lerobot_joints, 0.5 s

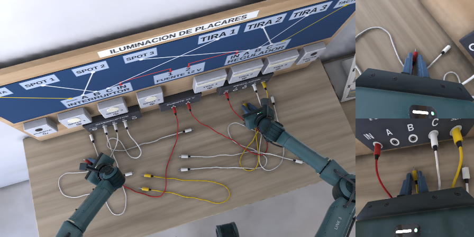R joints 74 55 -93 84 -129 34 43, 641 -326 16, 71 8 -70, 12 -99 0, 15. L joints 89 43 -114 90 -138 74 110, 593 343 16, 50 50 -71, 70 -71 0, 12. Torso joints 349. Base. Camera 334 63 1269, 26 -8 -96, -27 -96 0
{"right_j1.pos": 74.0, "right_j2.pos": 55.0, "right_j3.pos": -92.6, "right_j4.pos": 84.2, "right_j5.pos": -128.7, "right_j6.pos": 34.5, "right_j7.pos": 43.3, "right_grip.pos": 14, "left_j1.pos": 88.7, "left_j2.pos": 42.7, "left_j3.pos": -114.3, "left_j4.pos": 89.7, "left_j5.pos": -138.3, "left_j6.pos": 73.9, "left_j7.pos": 109.6, "left_grip.pos": 11, "t1.pos": 348.9, "forward.pos": 0.0, "left.pos": 0.0, "turn_left.pos": 0.0}

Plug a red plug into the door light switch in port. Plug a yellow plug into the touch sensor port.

{"right_j1.pos": 74.5, "right_j2.pos": 55.3, "right_j3.pos": -92.4, "right_j4.pos": 84.7, "right_j5.pos": -128.3, "right_j6.pos": 35.1, "right_j7.pos": 42.9, "right_grip.pos": 0, "left_j1.pos": 89.3, "left_j2.pos": 43.3, "left_j3.pos": -114.1, "left_j4.pos": 90.4, "left_j5.pos": -138.1, "left_j6.pos": 74.0, "left_j7.pos": 109.0, "left_grip.pos": 0, "t1.pos": 349.0, "forward.pos": 0.2, "left.pos": 0.0, "turn_left.pos": 0.0}
